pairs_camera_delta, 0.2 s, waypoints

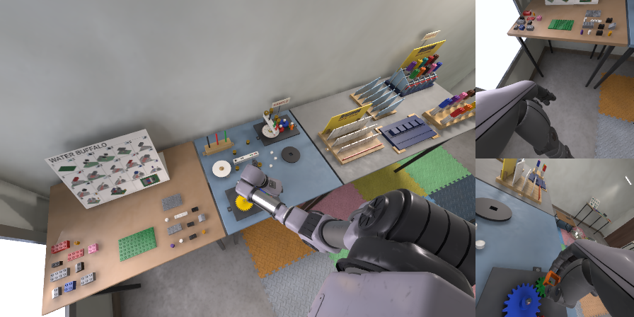R 163 155 960, 0 49 87, 99 9 -5, 21, tips 15 30 124, 22 66 125, 5 66 125, -12 43 56, -28 40 51. L -107 701 524, 54 40 74, 78 9 -61, 96, tips 15 12 123, 26 -105 124, 5 -106 125, -16 -106 122, -40 -102 103. Base. Head -53 60. Camera 975, 0 -50 -87

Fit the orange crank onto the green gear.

R: position x=+0 y=+5 z=+8 rotation rx=+0.3 ry=-0.1 rz=-0.2 grip=-15 thumb thumb_x=+2 thumb_y=+18 thumb_z=-6 index index_x=-1 index_y=-9 index_z=-3 middle middle_x=+0 middle_y=-8 middle_z=-3 ring ring_x=+0 ring_y=+0 ring_z=+0 little little_x=+0 little_y=+0 little_z=+0 | L: position x=+0 y=+0 z=+0 | base forward=+0 left=+0 turn_left=+0.0
